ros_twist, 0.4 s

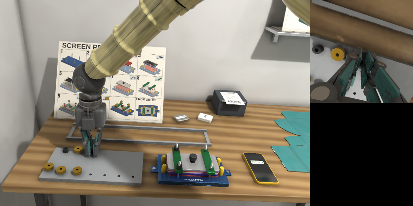R 815 65 34, -1 0 -100, -49 -87 0, 10. Base. Camera 172 249 533, 76 -47 -46, -49 -87 7

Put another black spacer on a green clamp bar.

twist: {linear: {x: -0.007, y: -0.006, z: 0.044}, angular: {x: 0.00, y: 0.00, z: 0.00}}
gripper: {position: 0.002}
cmd_vel: {linear: {x: 0.000, y: 0.000}, angular: {z: 0.000}}
